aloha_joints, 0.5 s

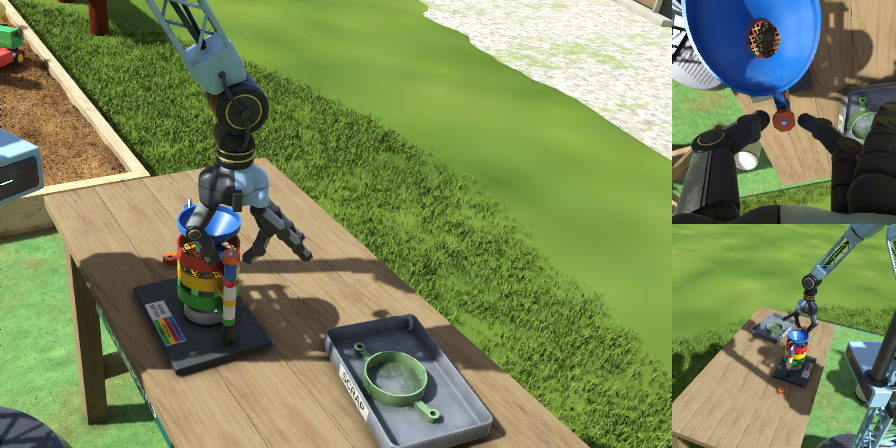R joints -27 30 16 120 -16 31 9, 484 361 984, 0 0 -100, 70 71 0, 38, tips 0 -32 176, 30 122 159, 0 29 178, -30 124 157. Torso joints 583. Base. Camera 1096 -392 1652, -41 75 -52, 83 54 12
[-0.479, 0.532, 0.273, 2.091, -0.271, 0.546, 0.152, 0.25, 0.000, -0.032, 0.176, 0.030, 0.122, 0.159, 0.000, 0.029, 0.178, -0.030, 0.124, 0.157, 0.583, 0.000, 0.000, 0.000]

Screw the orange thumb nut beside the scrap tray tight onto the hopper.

[-0.284, 0.576, 0.516, 2.092, -0.513, 0.593, -0.544, 0.18, 0.000, -0.026, 0.176, 0.030, 0.124, 0.158, 0.000, 0.024, 0.178, -0.030, 0.125, 0.157, 0.584, 0.000, 0.000, 0.000]
